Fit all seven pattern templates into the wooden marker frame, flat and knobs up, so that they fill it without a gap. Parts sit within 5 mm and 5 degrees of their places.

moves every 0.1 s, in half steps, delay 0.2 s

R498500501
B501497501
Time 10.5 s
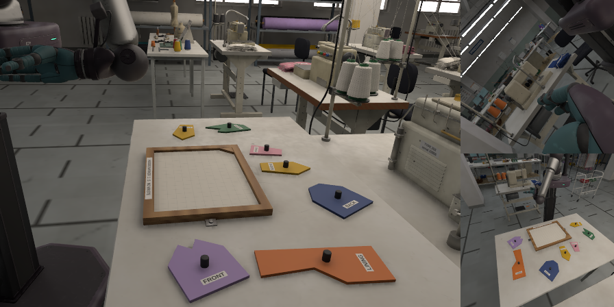C524 R396535415433505426426500567096t515488623i521606624m504606625r487607622l472604602e420465473

B504491505
B508481511
R499500496 B512471517
B515462522
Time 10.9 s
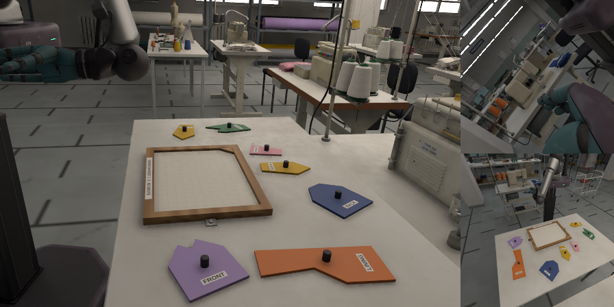C524 R398535413434504425425500566096t515488623i521606624m504606625r487607622l472604602e422465471

B519455526
B522449529
B524444532
B526440535
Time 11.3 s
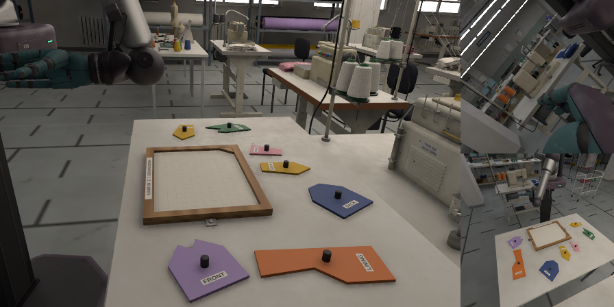C524 R411535399440504420420500560096t515488623i521606624m504606625r487607622l472604602e430465459

B527438537
B528437537
B527437537
B526439536
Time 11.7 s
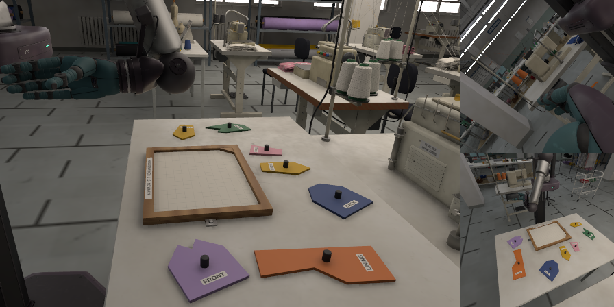C524 R432535381449505414414500551096t515488623i521606624m504606625r487607622l472604602e444465442

B525442534
B523447531
B520453527
B516460523
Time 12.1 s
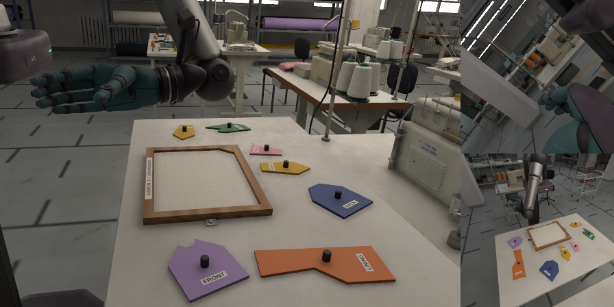C524 R453536365458505409409500542096t515488623i521606624m504606625r487607622l472604602e459465429

B513468519
B509477514
B506486508
hold
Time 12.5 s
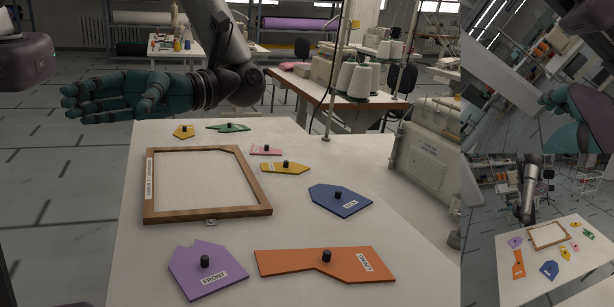C524 R466536358463505407407500537096t515488623i521606624m504606625r487607622l472604602e467464421

hold
hold
hold
hold
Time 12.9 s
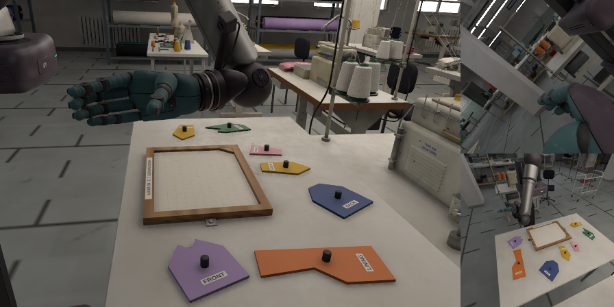C524 R466535358464505407407500536096t515488623i521606624m504606625r487607622l472604602e468464421

hold
Rm500497500
Ri498500500m500480498r500487501l500497502
Ri496500500m501453483r500460494l502476507
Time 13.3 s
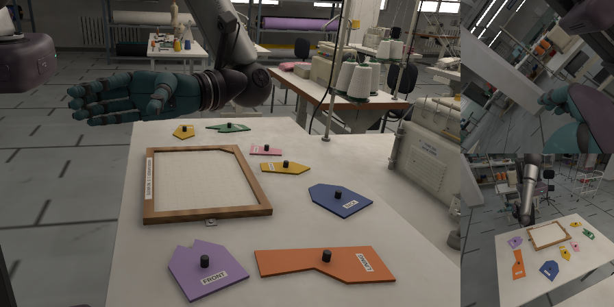C524 R467535358464505407407500536096t515488623i521606624m504606625r487607622l472604602e468465421

Ri495500500m502444459r502439468l506444494
Rm502460454r503448451l507439465
Ri498500500m501484466r502475452l504461454
Rr501495473l502489464
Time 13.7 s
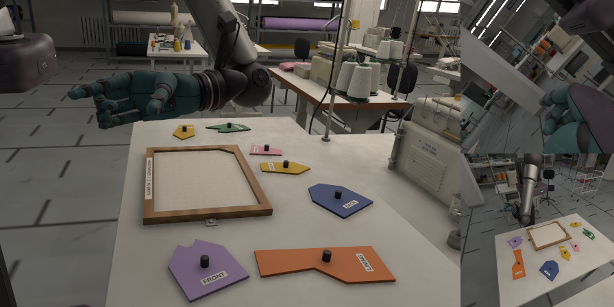C524 R467535358464505407407500536073t515488623i516605624m505547589r489545593l477549597e468465421

Rl500500488
Rt500502501i499498501l501501494
R501502494498498496500t500511501i499489501
R506504485497494492500t500512501i500488501
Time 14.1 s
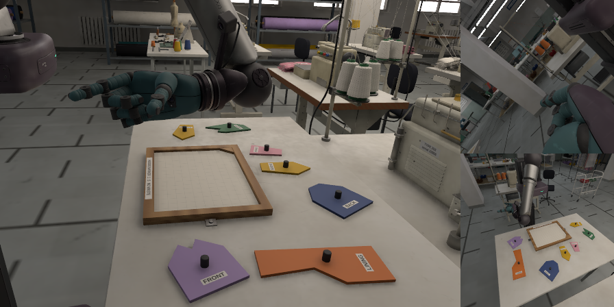C524 R467535358464505407407500536071t515488623i515605624m506544574r490540567l478538562e468465421

R515510471496486485500t500513501i500488500
R523514458492480479500i500489500
R530518447491476473500i500487500
R539522440492472467500t500502498i500487500
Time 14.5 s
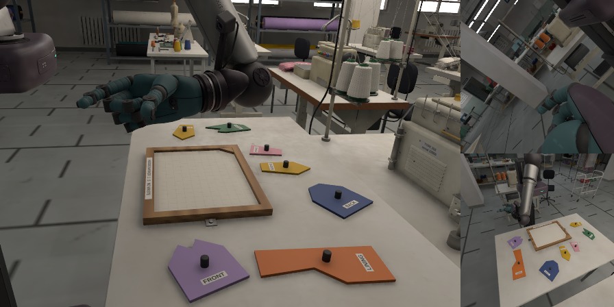C524 R469537354469504405405507531048t515503626i515589625m506544574r490540566l479539560e468465420

R545524434492470463500t500507499i500489500
R551524435492468461500t500510500i500495500
R553524435494468459500t500511500i500496500
R557526438496468459500t500506500i500499500
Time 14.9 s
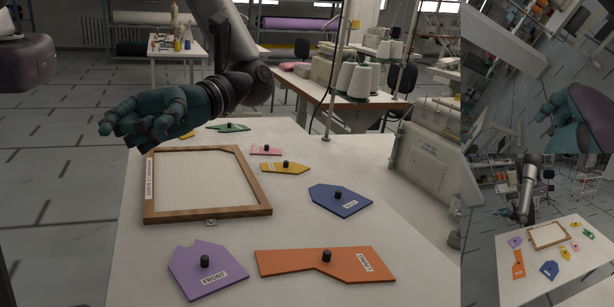C524 R477541344485504401405526515035t515509624i515576625m506544574r490540566l479539559e468464419

R561526442499468458500t500508499i501488498m501500499r500500498l500500499
R564526445501468458500t500503500i500499500m501500500r500500499l500501500
R566526449503468458500t500501500i499500500l500500501
R567526453505468458500t500501500i499505501m500500501r500500501l500500501
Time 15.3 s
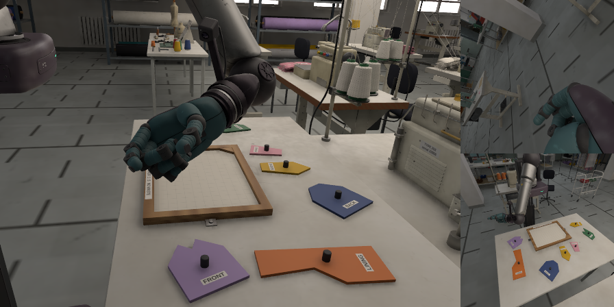C524 R487545334503503400412547499023t515518624i516569624m506544574r490540565l479539559e468464418

R569526457507470456500
R571528461511470457500
R572528466513470457500
R571528472514470459500
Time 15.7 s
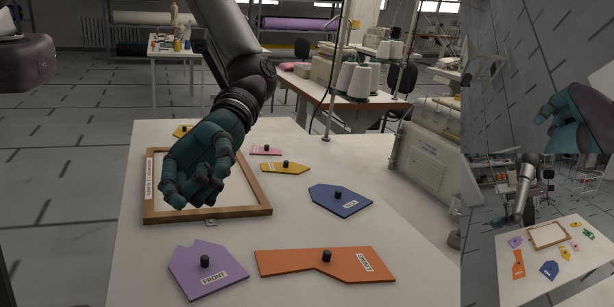C524 R499549327520503402427567487024t515519624i515573625m507544575r490540566l478539560e468464417

R571528477518472460500
R570528483520472462500
R570528489524472462500
R569530493526472463500
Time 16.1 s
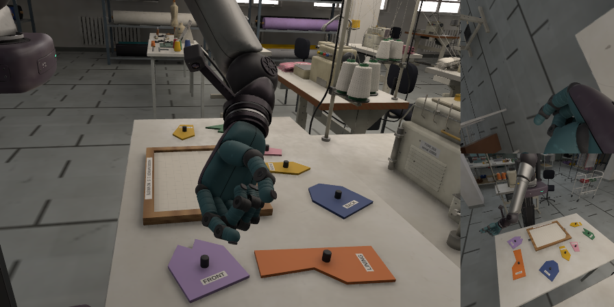C524 R511554323536505407446582483024t515519624i515573625m507544575r490540566l478539560e468464414

R568530501530474465500
R566532507532474467500
R561532513533476469500
R556532518537476472500
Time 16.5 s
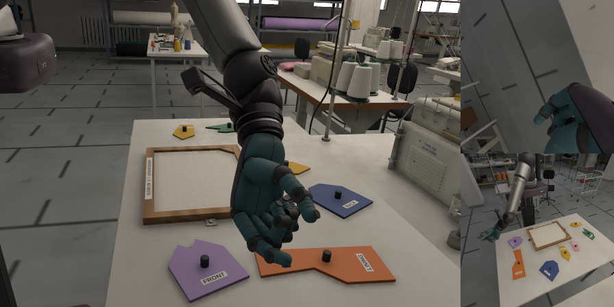C524 R523560322550510414465593490024t515519624i515573625m507544575r490540566l478539560e467464411

R550534525539478474500
R543534529541478476500
R536536536544478481500
R530536541546480483500
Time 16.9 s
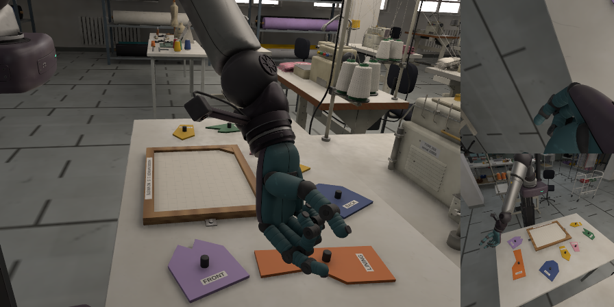C524 R532566326562518424479598507024t515519624i515573625m507544575r490540566l478539560e466463404

R523534545548482487500
R517530548547482491500
R509526549549482495500
R498524552549484497500
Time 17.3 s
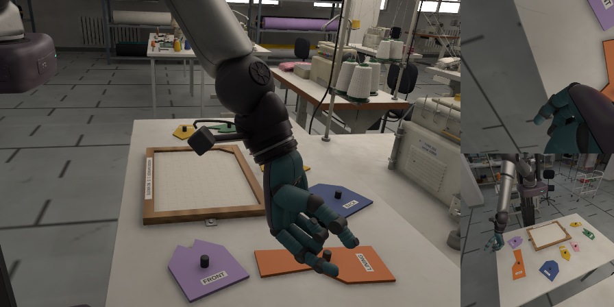C524 R537573334571531437485594530024t515519624i515573625m507544575r490540566l478539560e456462382

R488524553550486501500
R480524554550486505500
R470524555551486510500
R462524556551488514500
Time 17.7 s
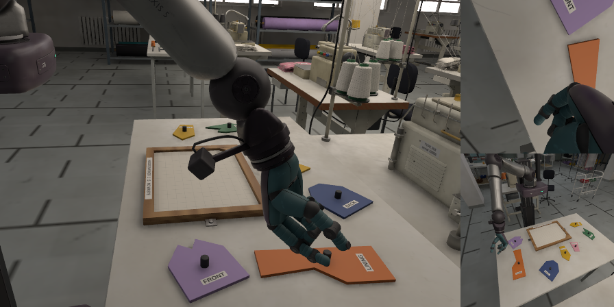C524 R537578342575546452481583552024t515519624i515573625m507544575r490540566l478539560e439472357

R452524555548488517500
R446524555546490521500
R438522550546490525500
R431520547543492529500
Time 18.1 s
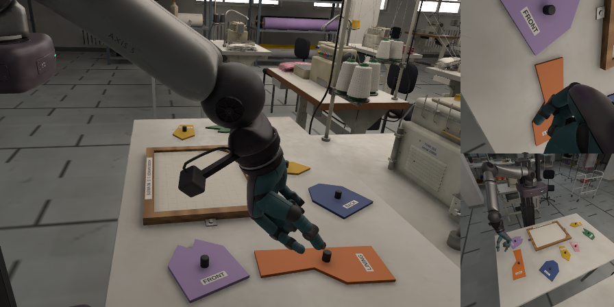C524 R530583351572563471471565571024t515519624i515573625m507544575r490540566l478539560e429484346

R423518542541492531500
R419516540539494534500
R414516533536494536500
R412516529534494538500
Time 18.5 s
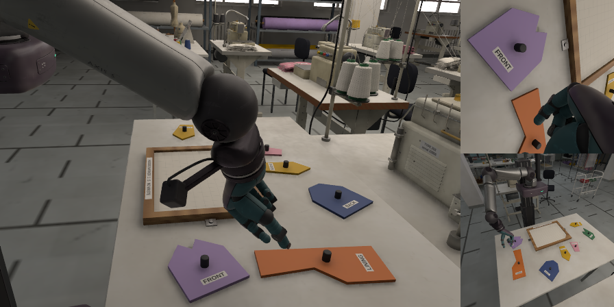C524 R518587359561578491459542581024t515519624i515573625m507544575r490540566l478539560e424490343

R411518525532496540500
R413518519528496539500
R422520514522496537500
R432522511519496532500e498532498
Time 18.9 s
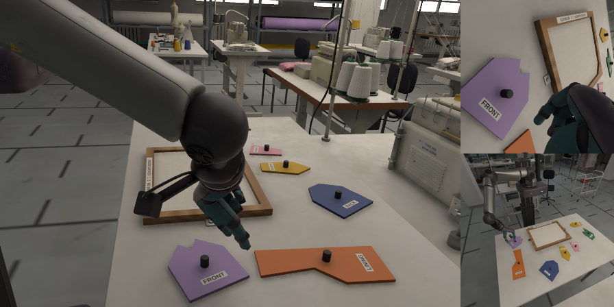C524 R504590363544590507451517586024t515519624i515573625m507544575r490540566l478539560e422494342

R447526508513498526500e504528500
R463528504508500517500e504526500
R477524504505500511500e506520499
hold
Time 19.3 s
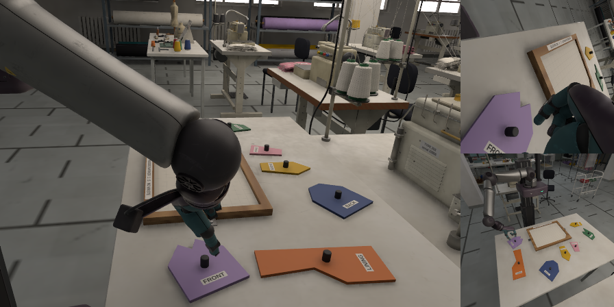C524 R494595365529594516448502586024t515519624i515573625m507544575r490540566l478539560e422498341

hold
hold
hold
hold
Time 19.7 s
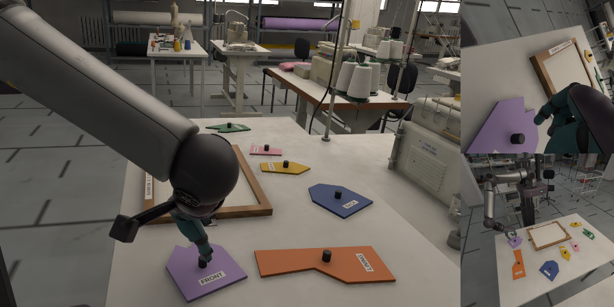C524 R493597365527595517448500586024t515519624i515573625m507544575r490540566l478539560e423500341

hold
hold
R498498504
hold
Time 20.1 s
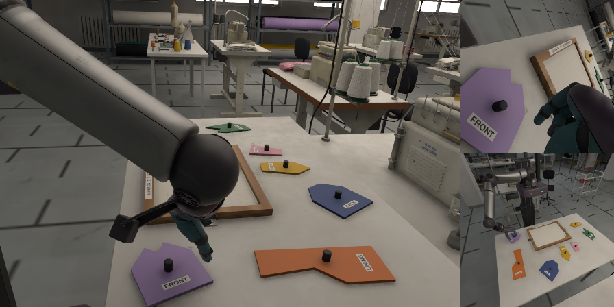C524 R493597365527595517448500586024t515519624i515573625m507544575r490540566l478539560e423500341

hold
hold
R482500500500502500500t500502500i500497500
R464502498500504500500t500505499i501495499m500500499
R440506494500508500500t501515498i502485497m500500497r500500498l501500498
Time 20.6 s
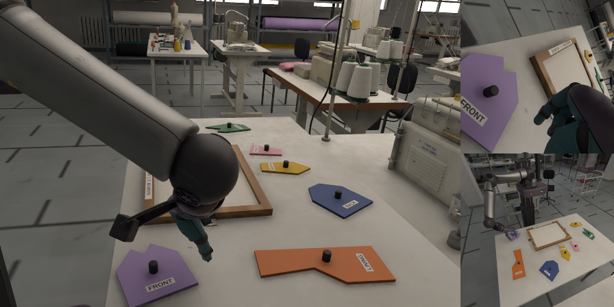C524 R493597365527595517448500586024t515519624i515573625m507544575r490540566l478539560e422500341

R422508492498512500500t500504500i501495499m500500499r500500499l500500499
R418510491498512500500t500512498i501488497m500500498r500500498l500500498
R424510494498512500500t499494502i499508502m500500502r500500501l500500501
R438508495500510500500t499494501
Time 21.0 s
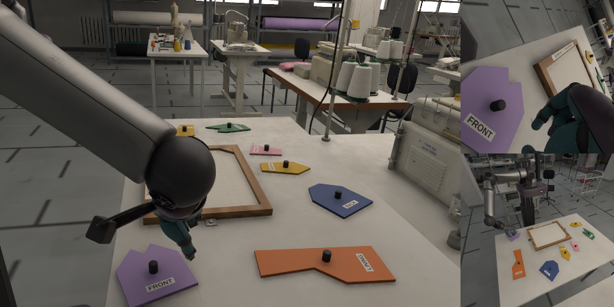C524 R484598364528595515452500588010t516528623i516563624m507544573r490540565l479539559e413497338

R454506497
R472504499
hold
R494500501
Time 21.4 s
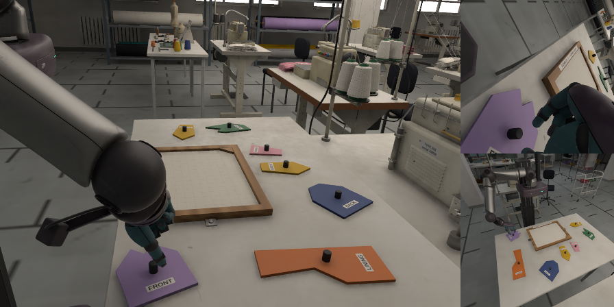C524 R475599363529595513457500590018t515524624i516570626m507544574r490540566l478539560e406495337

hold
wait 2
R500506502t500505500i499495500
R500512502
R500522502t501505500i500494500
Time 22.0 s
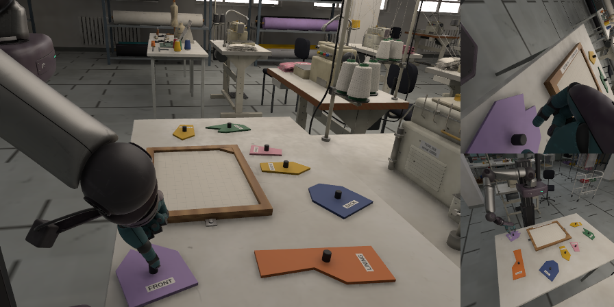C524 R474599363529595513457500590019t515523624i515570626m507544574r490540566l478539560e405495336

R500526500t500504500i500494500
R500526502t500504500i501494500
R500520502t500504500i501494500
R498512502t500504500i501494500
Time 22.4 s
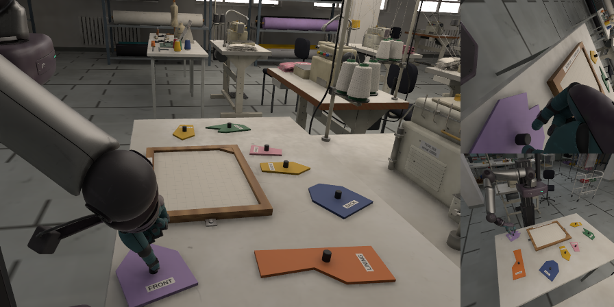C524 R474603363529595513457500590009t515529624i515563626m507544574r490540566l478539560e406498337

Rt500504500i501494500
Rt500501500i500497499
Rt501505498i501494497m500500499r500500499l500500499
Rt501510497i501490496m500500497r500500497l501500497
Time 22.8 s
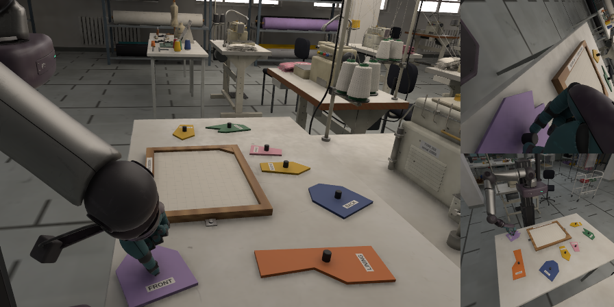C524 R474605363529595513457500590004t515532625i516558627m507544574r490540566l478539560e407499337

R500500502t502512496i502489496
Rm500500497r500500497
Ri502489496m500500497r500500497l501501497
Rl501499499
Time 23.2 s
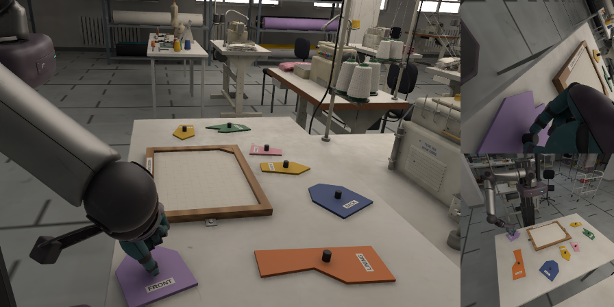C524 R474605363529595513457500590003t515533624i516557625m507544571r490540563l479539557e407499337

Rl501499499
Rl501499499
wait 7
R500482502
R500460502500502502500
R499432510500506502500e478456498
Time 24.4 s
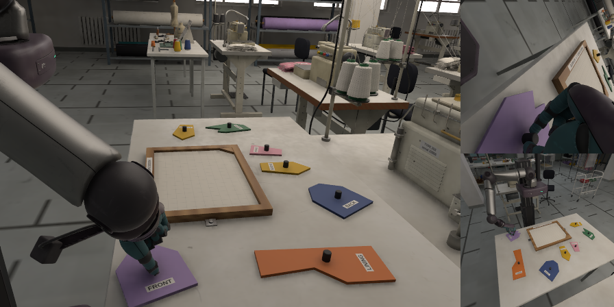C524 R474605363529595513457500590003t515533624i516557625m507544569r490540561l480539555e407499337

R498412522500510500500e466440498
R495410548500522500500
R494418572500536500500
R492440592500546500500
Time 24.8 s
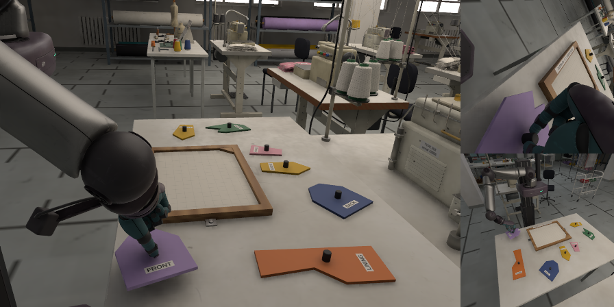C524 R474593366529595512462500592003t515533624i516557625m507544569r490540561l480539555e403490336

R493460602500550500500
R493480606500550500500
R493490606502550500500
R493494606502552498500
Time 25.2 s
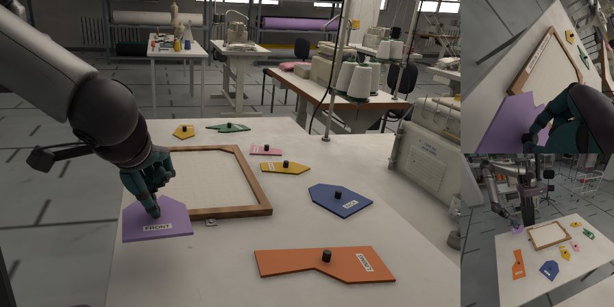C524 R473586380530595503486501599003t515533624i516557625m507544569r490540561l480539555e398480337

R493496606502552498500
R493498606500552498500
R495498604500552500500
R495498606500552500500
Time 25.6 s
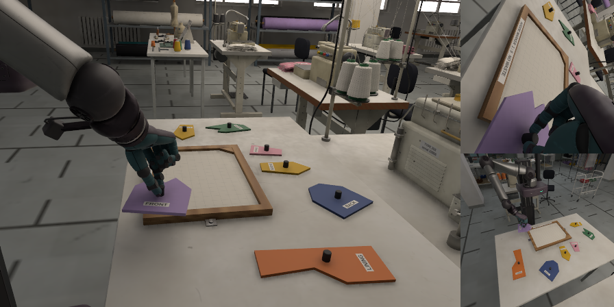C524 R472585397530595495515500599003t515533624i516557625m507544569r490540561l480539555e401474340

R497498604500552498500
R495498604500552498500
R495498602500552498500e631484568
R495498602500552500500e635502573
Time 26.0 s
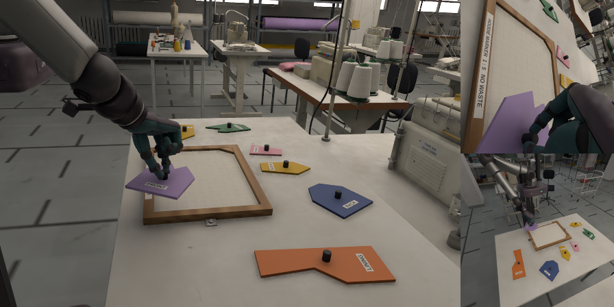C524 R472585413528595487542500591003t515533624i516557625m507544569r490540561l480539555e418467347

R495498600498552500500e636522579
R493498600498552500500e636538583
R493498600498552500500e633556591
R493498600498550500500e626570600
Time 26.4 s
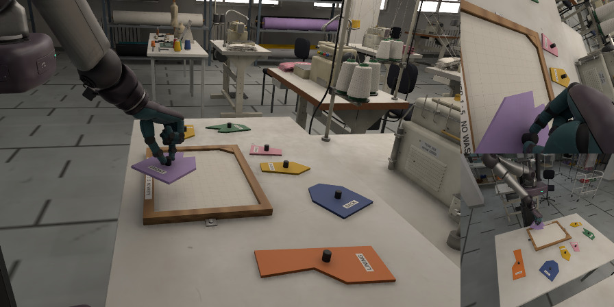C524 R471585429523595480566500575003t515533624i516557625m507544569r490540561l480539555e440468359

R493498600498550500500e619578609
R493500600498552500500e612582619
R493500600498552500500e599588625
R493500602498552500500e586588632
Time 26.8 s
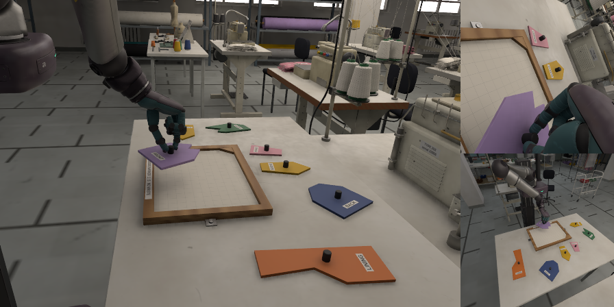C524 R471585445516595475584500554003t515533624i516557625m507544569r490540561l480539555e459479375

R493502600498550500500e570588632
R494514596498548500500e556588633
R493530588498546500500e543590625
R494548570498536500500e527586603
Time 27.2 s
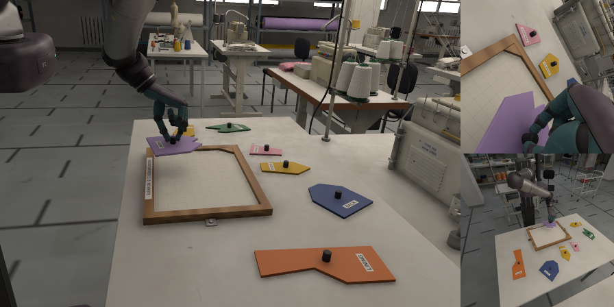C524 R470586461508595471596501528003t515533624i516557625m507544569r490540561l480539555e472493395

R495560548500524498500
R497558526500514498500
R497550510
R498530502
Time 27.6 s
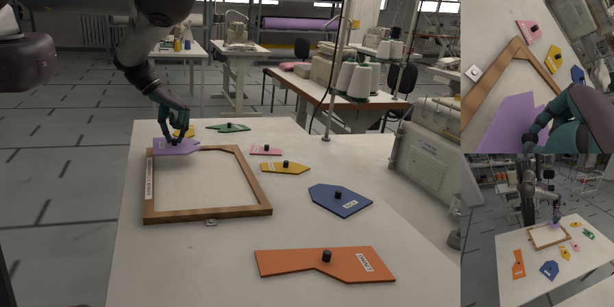C524 R469594470503595469599500512003t515533624i516557625m507544569r490540561l480539555e475506409

hold
R498504498
hold
hold
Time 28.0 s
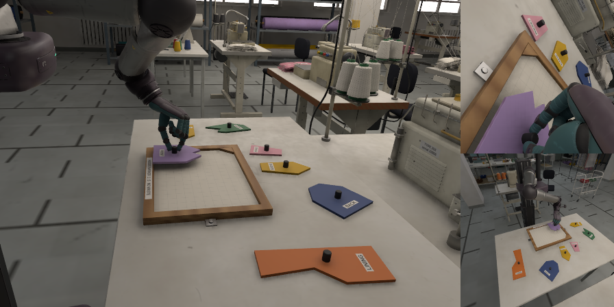C524 R469598471503595469599500511003t515533624i516557625m507544569r490540561l480539555e475508411

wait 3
R500498496
hold
hold
R498498498
hold
